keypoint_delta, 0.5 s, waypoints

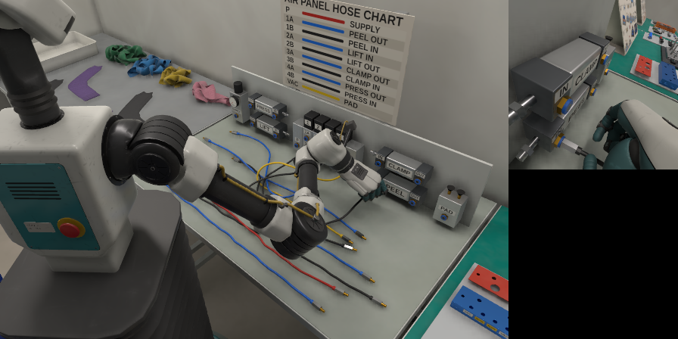R 278 809 868, 23 93 28, 78 0 -63, 9, tips 18 30 107, 18 64 108, 6 44 71, -10 41 63, -21 39 59. Base. Camera 854, -5 63 78, 100 7 0

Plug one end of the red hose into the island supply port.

R496490495502500497495500503t500501499i500499500m500500503r500500502l500500500 B500500500
